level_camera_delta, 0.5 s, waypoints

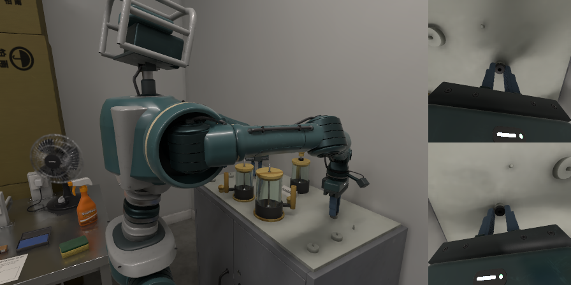R 411 450 805, 0 100 0, -68 0 -73, 23. L 201 449 1190, 1 100 0, 100 -1 3, 19. Base. Camera 487, -1 23 97, 100 2 0

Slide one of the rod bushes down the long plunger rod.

R500475500500500500477 L500500500501500500481 B500501500
